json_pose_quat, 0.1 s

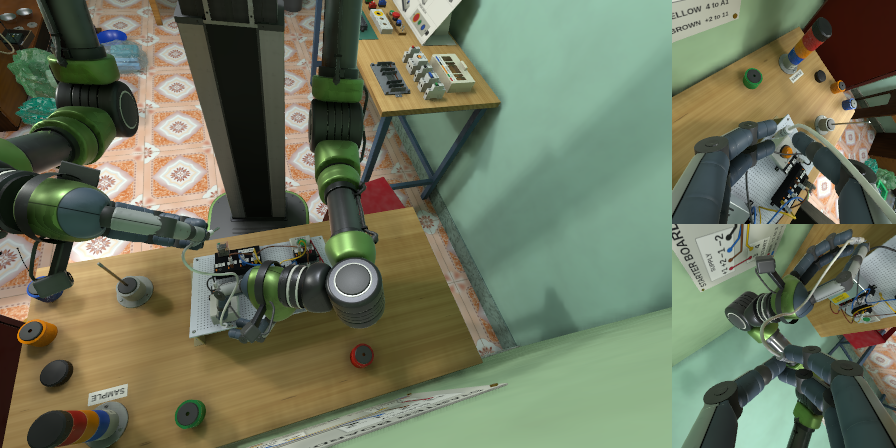R 542 10 449, -4 86 -51, -44 -48 -76, 0, tips 0 -7 145, 12 8 146, -12 0 144. L 599 30 253, 14 -60 -79, -58 -70 42, 16, tips 0 17 146, 12 -16 146, -12 -16 146. Base. Camera 733 119 801, -49 16 -86, 9 99 13
{"right": {"position": [0.542, 0.010, 0.449], "rotation": [0.476, -0.850, 0.186, 0.127], "gripper": 0.000, "thumb": [0.000, -0.007, 0.145], "index": [0.012, 0.008, 0.146], "middle": [-0.012, 0.000, 0.144]}, "left": {"position": [0.599, 0.030, 0.253], "rotation": [0.280, 0.907, -0.271, 0.160], "gripper": 0.016, "thumb": [0.000, 0.017, 0.146], "index": [0.012, -0.016, 0.146], "middle": [-0.012, -0.016, 0.146]}, "base": [0.000, 0.000, 0.000]}

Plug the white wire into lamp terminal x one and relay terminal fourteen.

{"right": {"thumb": [0.000, 0.006, 0.139], "index": [0.012, -0.011, 0.135], "middle": [-0.012, -0.007, 0.140]}, "left": {"position": [0.600, 0.030, 0.254], "rotation": [0.279, 0.908, -0.271, 0.156], "thumb": [0.000, 0.017, 0.145], "middle": [-0.012, -0.015, 0.146]}}
